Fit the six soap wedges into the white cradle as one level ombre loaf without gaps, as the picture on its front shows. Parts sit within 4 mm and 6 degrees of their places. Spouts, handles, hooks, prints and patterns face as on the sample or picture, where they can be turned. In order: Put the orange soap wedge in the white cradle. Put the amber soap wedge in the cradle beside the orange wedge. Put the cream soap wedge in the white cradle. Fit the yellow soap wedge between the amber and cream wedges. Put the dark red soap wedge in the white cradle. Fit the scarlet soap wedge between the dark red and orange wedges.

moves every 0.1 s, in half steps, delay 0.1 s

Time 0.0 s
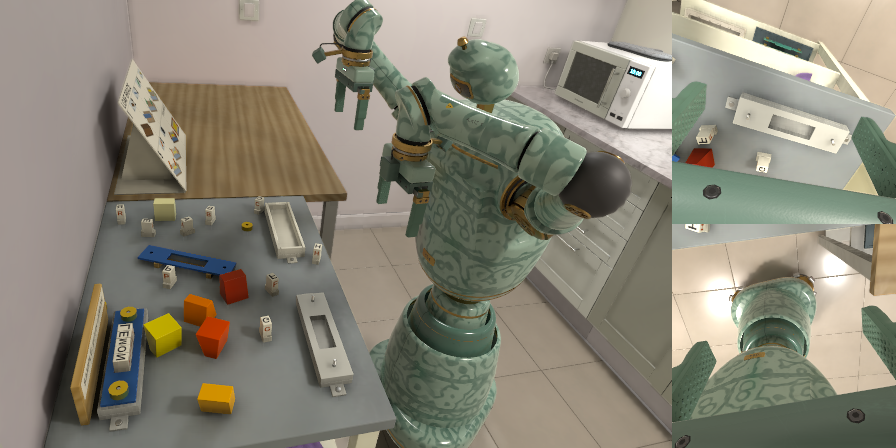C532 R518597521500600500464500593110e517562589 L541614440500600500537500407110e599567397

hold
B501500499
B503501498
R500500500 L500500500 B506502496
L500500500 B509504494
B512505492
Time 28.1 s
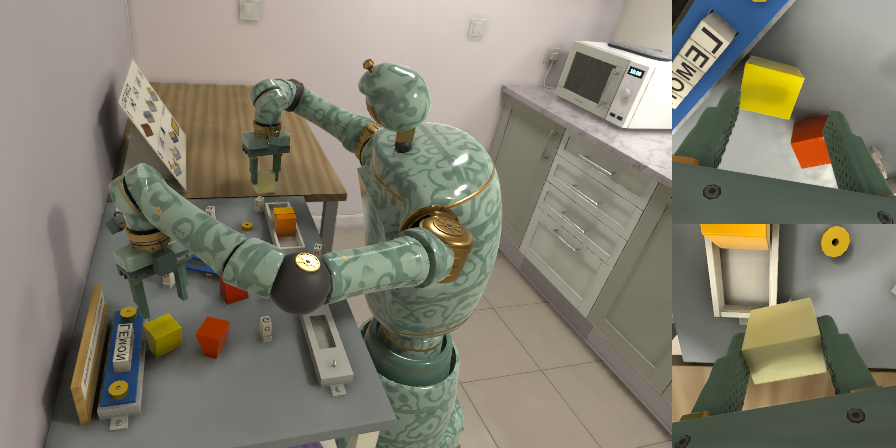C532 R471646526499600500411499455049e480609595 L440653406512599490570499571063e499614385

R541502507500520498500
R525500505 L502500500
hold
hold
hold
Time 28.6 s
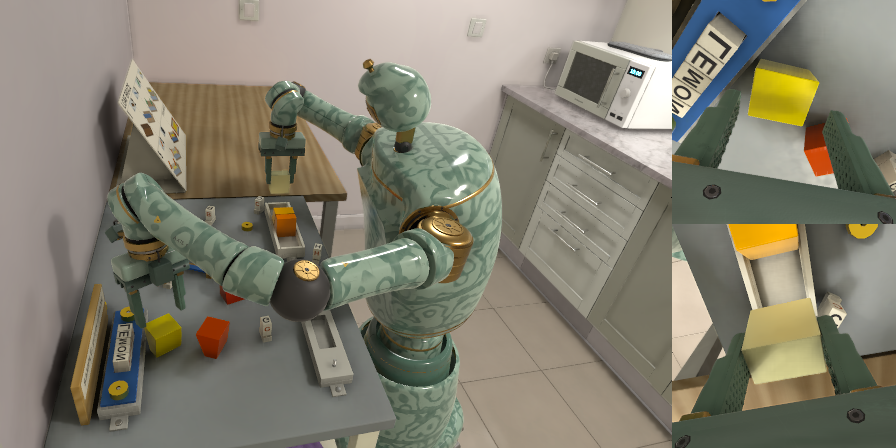C532 R479646528500600500404500473049e481611597 L439655404511599489571499570063e499616385

hold
R504512497 L502510498
R503530496500502500500 L505522495
R502550498 L507536493
R502560498 L507540491500502502500
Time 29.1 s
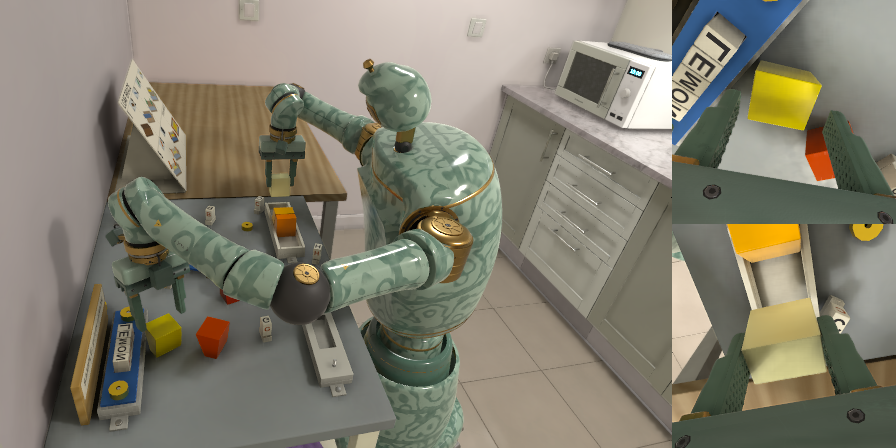C532 R480650528500600500404500473049e480613596 L440658404511599489571499570063e499618384

R502552500 L505532493
R502538500 L504518497
R502528500
R502522500 L502500500
R502512500
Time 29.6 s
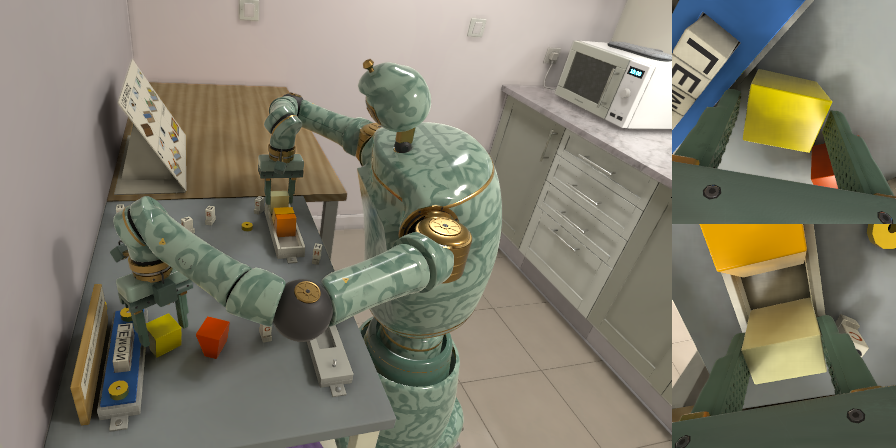C532 R480662527500600500403500474049e480620597 L441665403511599489572500569063e501623382

hold
hold
R500502502500502500511 L500498502500500500482
hold
R500500500
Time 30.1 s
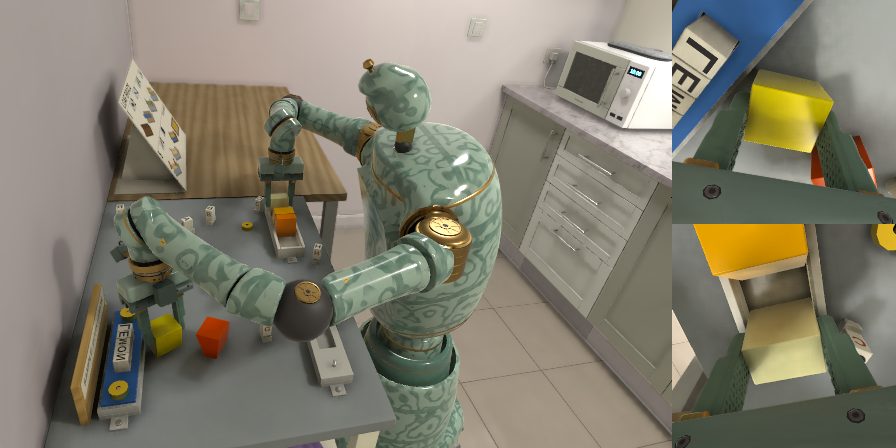C532 R480663527501600500403501475060e481621598 L441665403511599489572500569048e501623382

R502494500 L502496500
R502480500 L502482500
R500466500 L502462500
R496448499 L502436502
R490438497498500500504 L503418504500498500500
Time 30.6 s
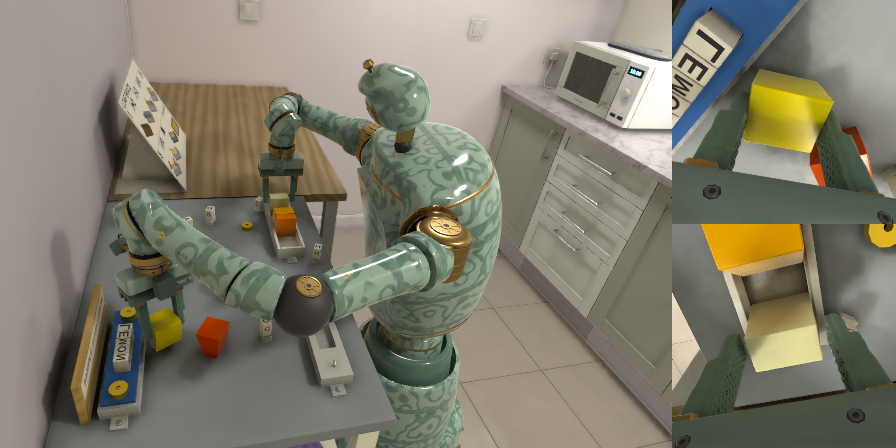C532 R480659527500600500403500475060e480619597 L441659403511599489572500569049e501620382

R467442492496500501500 L508420515500494500500e500428512
R439454484494500499500 L514434532500488500500e502430514
R412468475492500497500 L522456558500472500500
R393476472490500497500 L531474579500454500500
R383484469490500499500 L539488600502434498500
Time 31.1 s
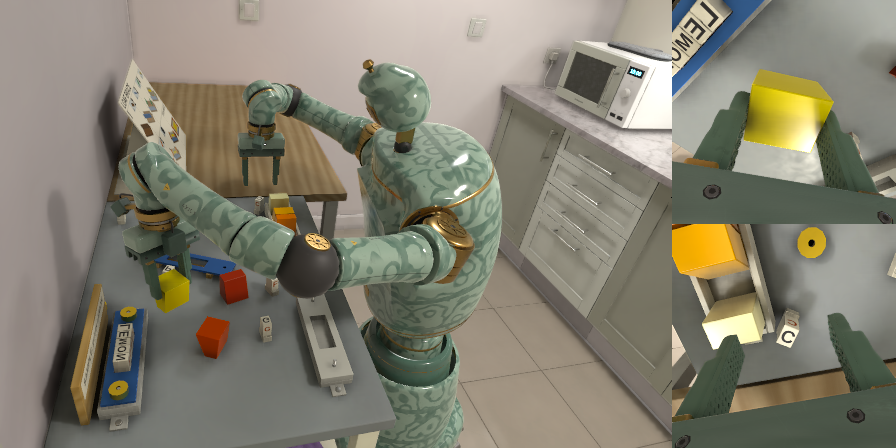C532 R462646522503600494403501475064e477612592 L445643414512599491557500582049e501602386

R381484467488500500500 L546496615502420500500
R387486469490500499500 L547502623502412500500
R398488473490500501500 L547502625502412500500
R423492480 L549502629502410500500
R452494488496500503500 L547502629502410500500
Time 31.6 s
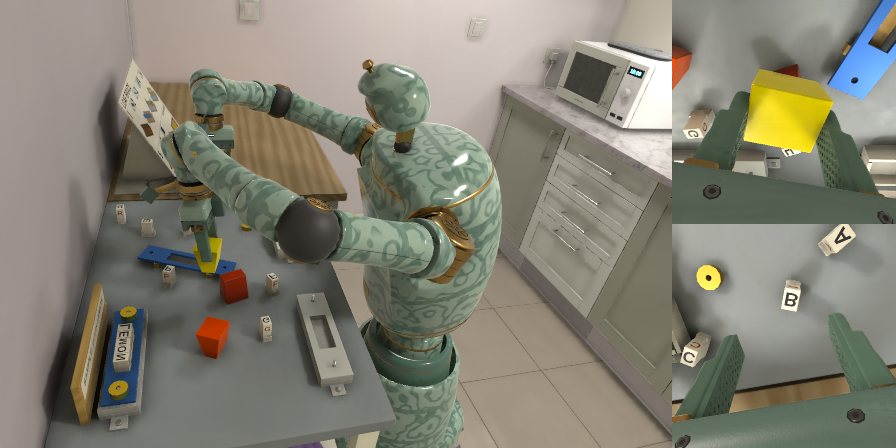C532 R436643515505599486403501474064e472610581 L455643442515599501491500600049e500594392

R477496495 L547500629502410500500e499452553
L547500627502410500500e500450561
L545502625502410502500e499456567
R502500500 L545504625502410502500e495470567
L545502625502412500500e492480574
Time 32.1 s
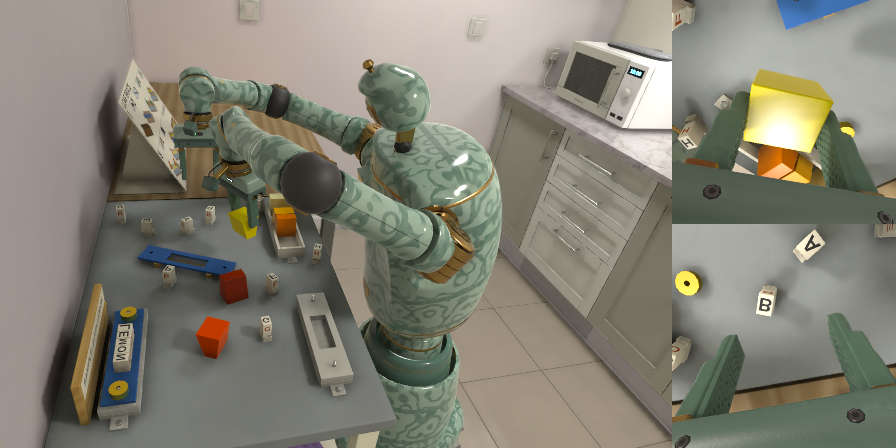C532 R431642514504599485403500474064e470609577 L467644478508599512417500555049e499580410

L545500627502410500500e493484582
L542500621502414500500e495488583
L542500616502420502500e499490587
L540500606502436502500e503494586
L536502592502454500500e500506579
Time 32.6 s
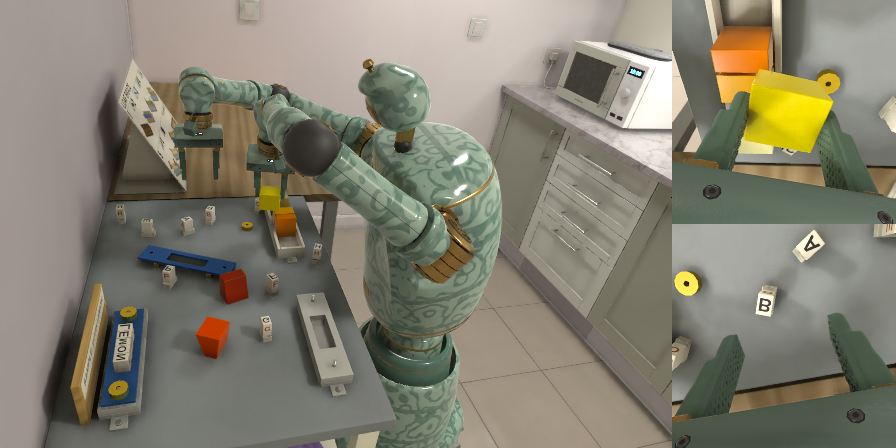C532 R431642514504599485403500474064e470609577 L477644506498599514400500490049e498577428

L528500571502472500500e493518555
L518500548e490522534
L509500525502498502500e494514515
Le495510505
L502498500502500500500
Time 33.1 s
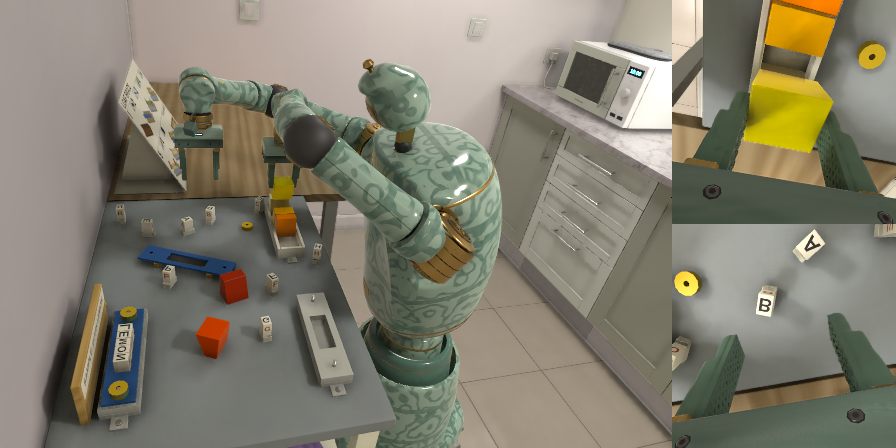C532 R431642514504599485403500474064e470609577 L481645519495599514404499473049e497580442

hold
hold
L502512502
L502530500
L502548500
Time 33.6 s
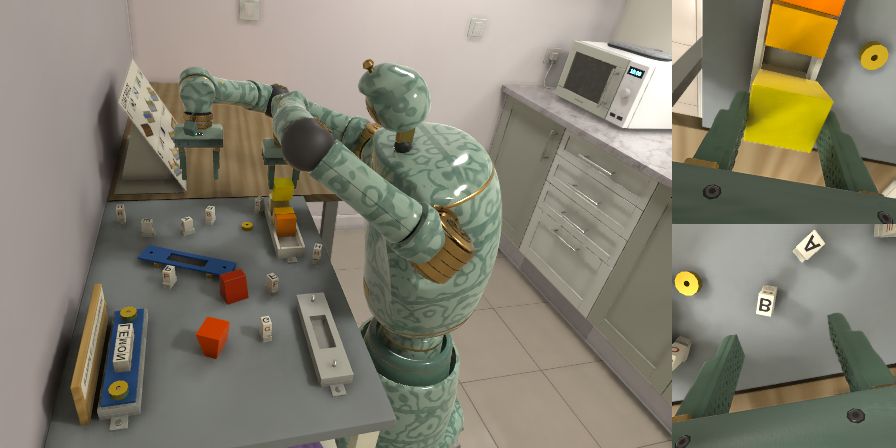C532 R431642514504599485403500474064e470609577 L481648519496599515404500473049e496582441

L500560500
L502554500
L502538500
L502528500e497508504
L502522500
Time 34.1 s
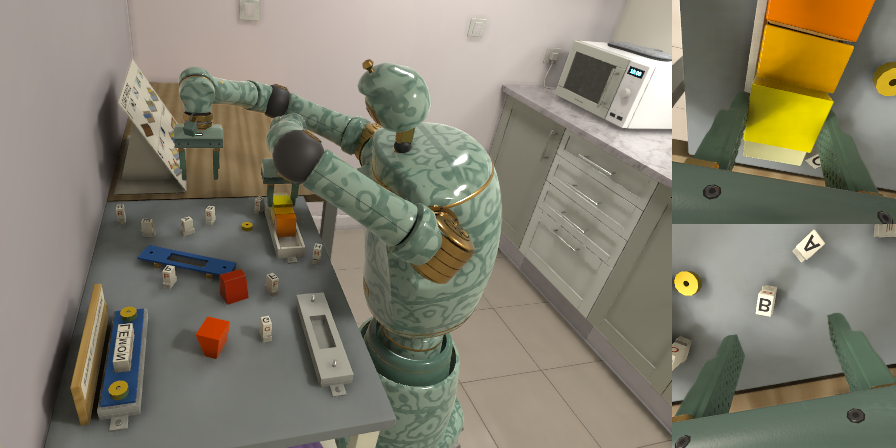C532 R431642514504599485403500474064e470609577 L481660519496599515404500473049e493588442

L502512500
hold
hold
hold
L502504500500500500512
hold
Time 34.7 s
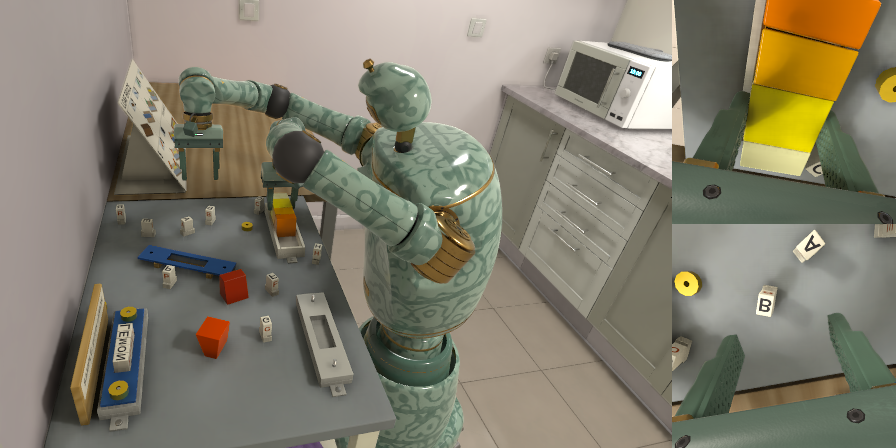C532 R431642514504599485403500474064e470609577 L481661519496599515404500473057e493588442

L500502500
L500492500
L502478500
L502464500
L501448494
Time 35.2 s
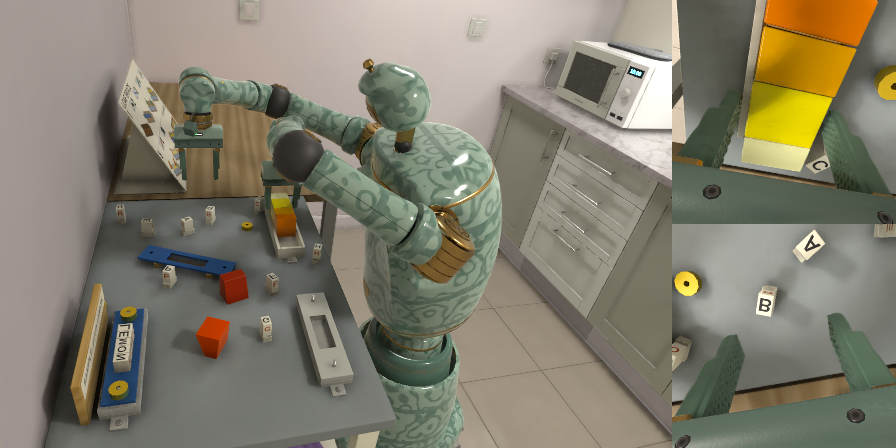C532 R431642514504599485403500474064e470609577 L481659519496599515404500473061e493588442

L498440484498502502500
R505500491 L492448459498512500500
R510500481 L489464429498524500503
R514502468500498500500 L485482403498540498500
R521504459500496500500 L483494385496556499500
